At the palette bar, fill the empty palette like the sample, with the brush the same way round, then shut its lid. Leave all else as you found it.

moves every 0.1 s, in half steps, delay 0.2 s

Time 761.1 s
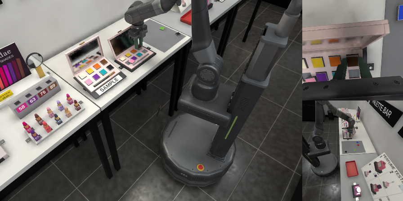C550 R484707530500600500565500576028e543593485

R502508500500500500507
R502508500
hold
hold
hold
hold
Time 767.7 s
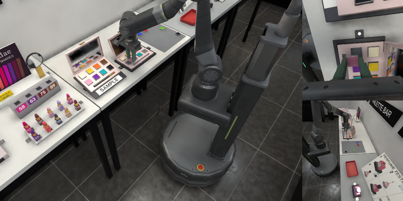C550 R475704497500600500429500570028e546591472

R498500500500538500500
R498498498500538500500
R496498499500538500500
R496498499500536500500
R496498501500536500500
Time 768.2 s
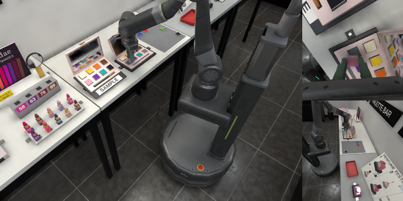C550 R474704497500600500458500591028e545591472

R496498501500538500500
R496500499500538500500
R496500499500538500500
R496498499500538500500
R498498500500538500500
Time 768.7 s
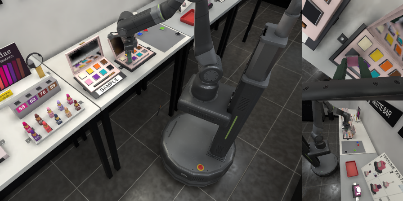C550 R472704496500600500491500600028e544592472

R498500500500536502500
R498500500500536502500
R498498498500538500500
R498498498500538500500
R500500500500538500500
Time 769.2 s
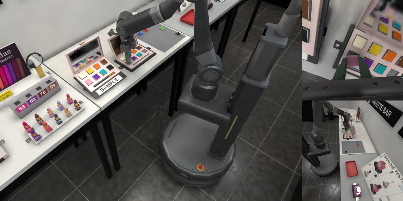C550 R471704496500600500526500597028e543592472

R500500500500538500500
R500498500500538500500
R500498500500536500500
R500498500500528500500
R500498500500520500500
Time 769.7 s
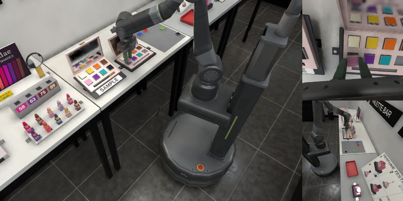C550 R471704496500600500558500582028e543592472

R502498500500512500500
hold
hold
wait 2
R500508500
R500516502
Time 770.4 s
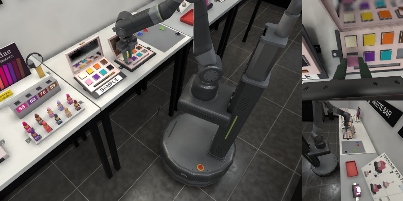C550 R471704496500600500566500575028e542592472

R500516502
R502508500
R502504500
hold
hold
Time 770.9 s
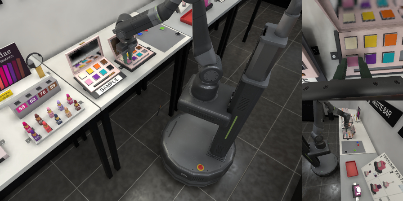C550 R470707496500600500566500576028e540593472

hold
hold
R504500499
hold
R502498500
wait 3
